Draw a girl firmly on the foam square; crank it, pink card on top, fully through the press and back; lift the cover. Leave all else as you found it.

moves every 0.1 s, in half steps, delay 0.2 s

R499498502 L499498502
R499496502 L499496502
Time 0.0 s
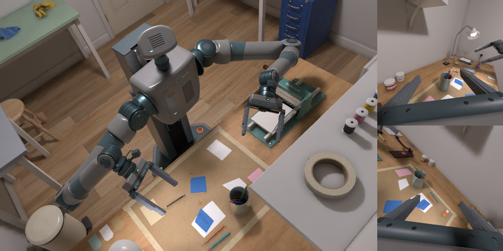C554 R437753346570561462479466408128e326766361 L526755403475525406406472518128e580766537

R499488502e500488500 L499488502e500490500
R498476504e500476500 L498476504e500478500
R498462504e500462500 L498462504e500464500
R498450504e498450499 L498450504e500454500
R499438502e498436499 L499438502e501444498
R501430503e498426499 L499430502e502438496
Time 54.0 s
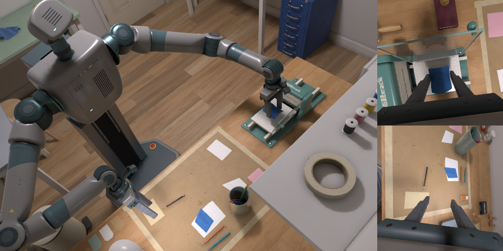C554 R410788348543588481546460421070e316716308 L552797465507599490424499435064e485734529

hold
hold
L498512501500498500500
L499526503
L497536503
L497538505500498500500
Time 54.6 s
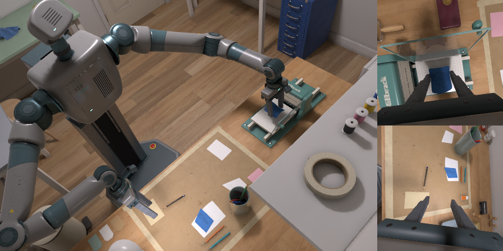C554 R410788348543588481546460421070e316716308 L554797466508599491424500435064e485734529

L499534503
L499526503
L498516501
L498506501502500499523
hold
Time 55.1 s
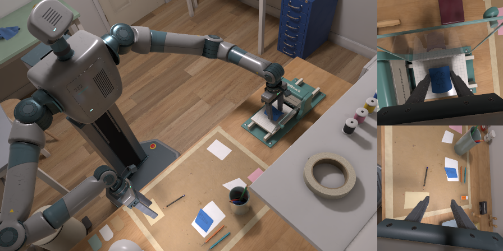C554 R410788348543588481546460421070e316716308 L554804467508599491425500434064e484736529

hold
hold
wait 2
L498476501
L495454497500500500505
L481428487
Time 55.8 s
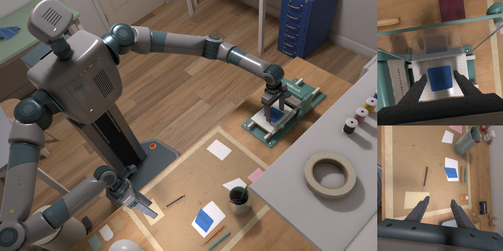C554 R410788348543588481546460421070e316716308 L554806467508599492425500434087e484736528

L461418470
L436432449e501500497
L415456430
L401478418
L397490413
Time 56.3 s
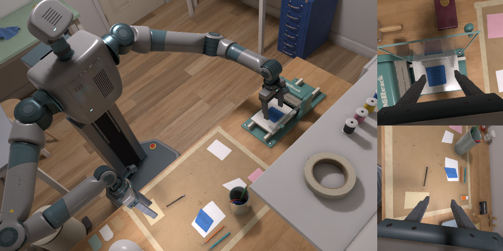C554 R410788348543588481546460421070e316716308 L549794463508599492425501434092e485733530

L396496409
L398500404498500501500
L409504397
L421510389
L443516380498502501500
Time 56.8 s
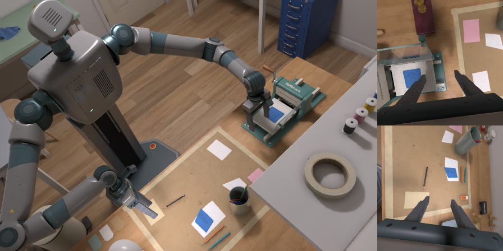C554 R410788348543588481546460421070e316716308 L530791445508599492425501434092e483739524

L462524372
L484530369500504500500
L503534369499504498500
L520536372499504498500
L530538375497504497500
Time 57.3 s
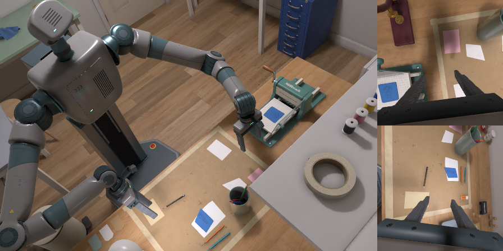C554 R410788348543588481546460421070e316716308 L519795420508599491424500435092e483743504

L534538382
L535536391497504497500
L530528409
L523522432
L514512458
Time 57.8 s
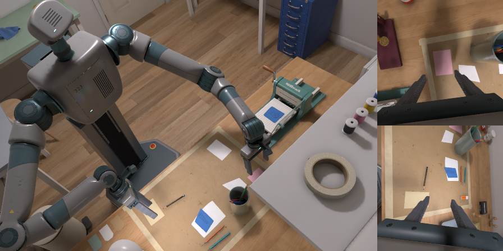C554 R410788348543588481546460421070e316716308 L524804395508599490423500436092e479740477

L509506481
hold
L502498499
hold
hold
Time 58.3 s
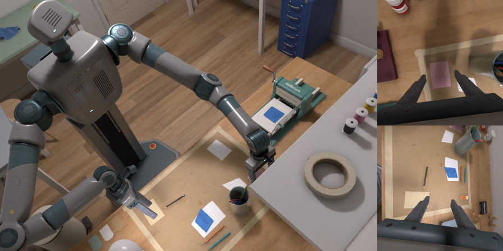C554 R410788348543588481546460421070e316716308 L527807385508599490422500437092e476736465

hold
L499498503
hold
L499498504
L500498506
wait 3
L499518503
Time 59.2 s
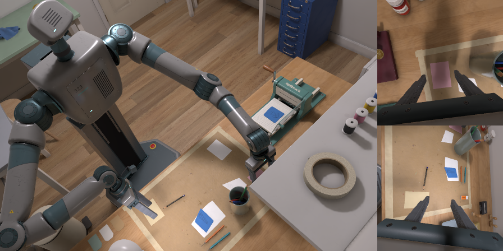C554 R410788348543588481546460421070e316716308 L528807385509599490422500437092e476736465

L499538504500502500500
L497554505
L497556505
L497550505
L497540505
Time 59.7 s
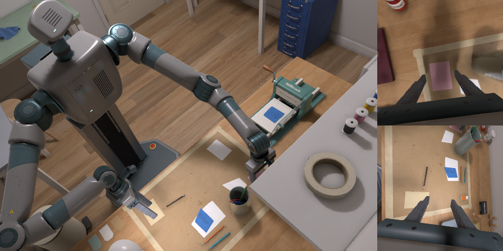C554 R410788348543588481546460421070e316716308 L528813386508599490422500438092e475737464

hold
L499510503497500499473
hold
hold
L501504504500500500497
